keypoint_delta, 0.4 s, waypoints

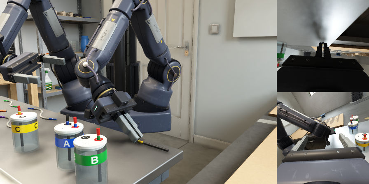R -254 75 706, 95 9 -30, -31 34 -89, 110. L -8 228 587, 59 65 -48, 63 0 78, 5. Camera 1067, 0 19 98, 100 0 0

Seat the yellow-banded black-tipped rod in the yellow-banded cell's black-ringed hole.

R500500500500500500500499500 L493356477424559524432553530
